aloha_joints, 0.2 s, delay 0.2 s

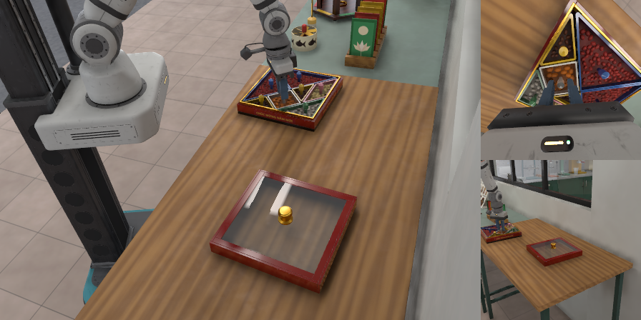R joints -6 35 122 1 19 -6, 513 53 64, 7 1 -100, -20 98 0, 25. Torso joints 537. Camera 442 -987 741, -5 75 -66, 100 -1 -9
[-0.113, 0.612, 2.128, 0.021, 0.331, -0.104, 0.23, 0.537]

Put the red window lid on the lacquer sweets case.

[-0.029, 0.541, 2.136, 0.023, 0.409, -0.176, 0.46, 0.537]
